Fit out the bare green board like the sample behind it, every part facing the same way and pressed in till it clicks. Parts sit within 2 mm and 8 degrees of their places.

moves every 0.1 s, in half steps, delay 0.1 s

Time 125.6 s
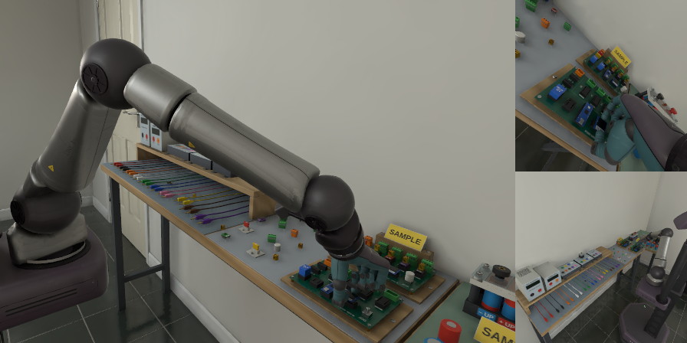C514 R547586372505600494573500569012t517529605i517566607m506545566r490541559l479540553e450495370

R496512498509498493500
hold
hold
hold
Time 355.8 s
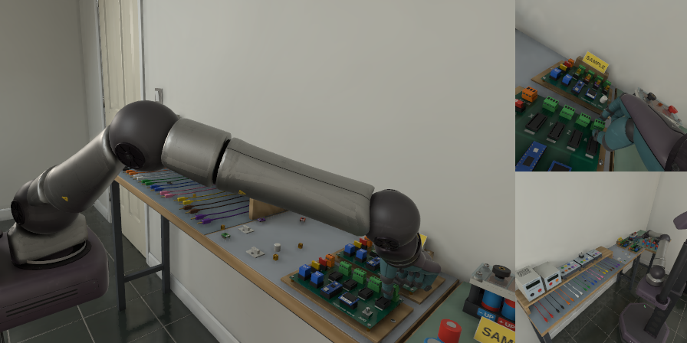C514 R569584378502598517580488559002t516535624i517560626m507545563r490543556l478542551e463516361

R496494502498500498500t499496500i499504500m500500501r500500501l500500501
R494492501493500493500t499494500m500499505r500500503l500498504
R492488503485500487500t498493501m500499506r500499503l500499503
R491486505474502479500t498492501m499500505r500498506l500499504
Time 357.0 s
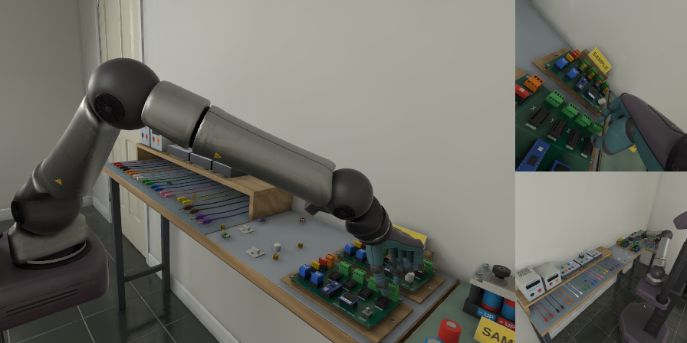C514 R568581379523597490578488562013t515526625i515565626m506544572r490541565l479539559e454502366

R496498502500500498500
hold
hold
hold
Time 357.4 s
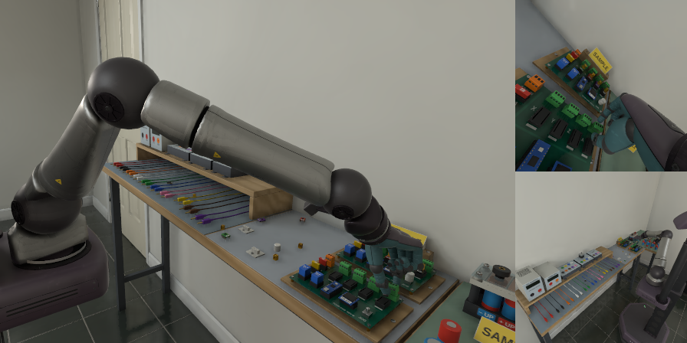C514 R567581379523597490578488562011t515529624i515565626m506544574r490540566l479539560e454501366

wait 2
Rt500505500i501493500
hold
Rt500505500i501493500
Rt500505500
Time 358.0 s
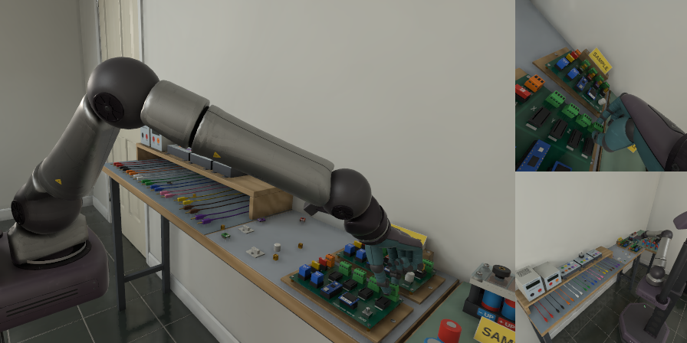C514 R568581379523597490578488562004t515533624i516560626m506544574r490540566l479539560e454501365

R498498500t500505500i500498499
Rt500506498i501490497
Rt501517493i503479492m500500497r500501498l500501498
Rt503527487i506469485r500500497l501500497
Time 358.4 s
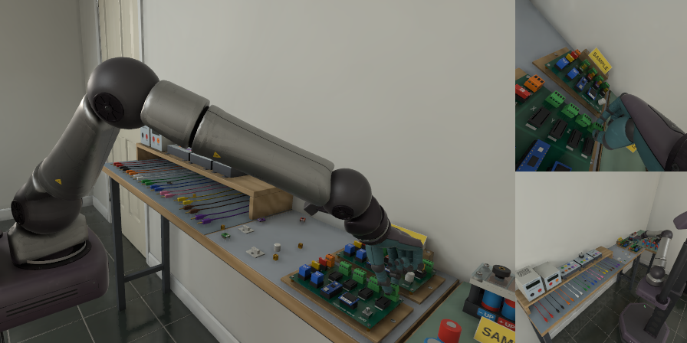C514 R568581379523597490578488562001t515535625i516558626m506544574r490540566l479539559e454501365

Rt503530486i506469484m500500497r500500497l501500497
Rt504530486i506469484m500500497r500500497l501501497
Rt504529487m500500497r500500497l501500498
Rm500500497r500500497l500500498
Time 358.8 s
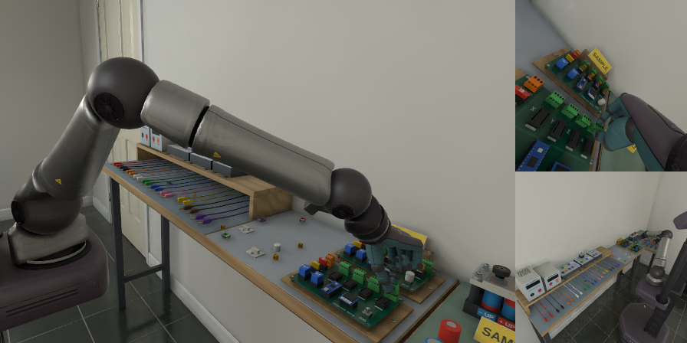C514 R568581379523597490578488562000t515536624i516557626m506544569r490540562l479540555e454501366

Rm500500497r500500497l500500498
hold
Rm500500497r500501497l500501498
hold
Rm500500497
R498498500502500502500m500501498r499501499l500501499
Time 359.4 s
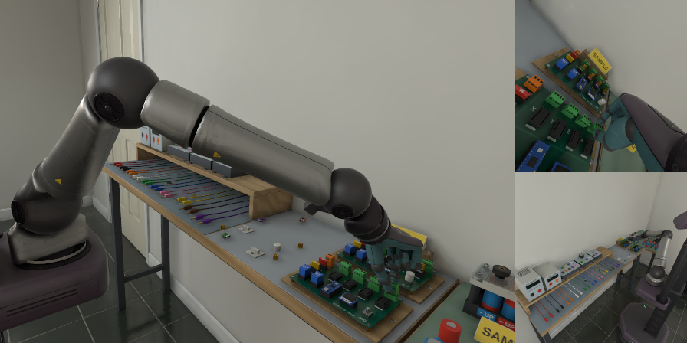C514 R568581379523597490578488562000t515536624i516557626m507544564r490541557l479541552e454501366

R498498502502498504500
R498498500503498506500
R498498500507498509500t505529487r500502499
R500500498511498513500
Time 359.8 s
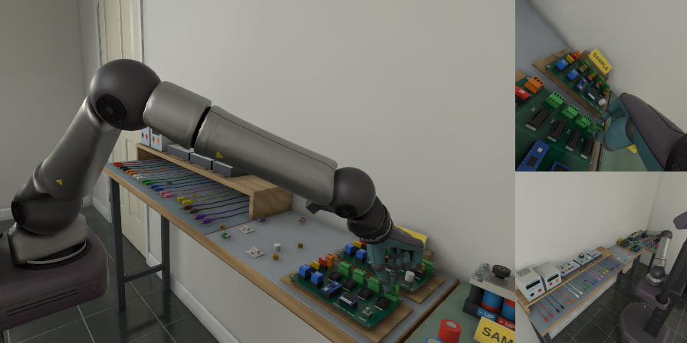C514 R568581379521597492577489562000t515536624i516557626m507545563r490542556l478542551e455502366

R500502498513496515500
R500504496514496517500
R500506496514496517500
R500506496514498517500
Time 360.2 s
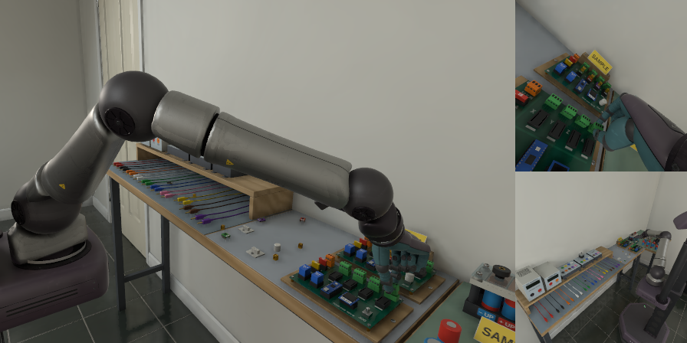C514 R568581379512599500577491563000t515536624i516557626m507545563r490543556l478542551e458506365

R500508496513498515500
R498508496511498511500
R498508498507500509500
hold
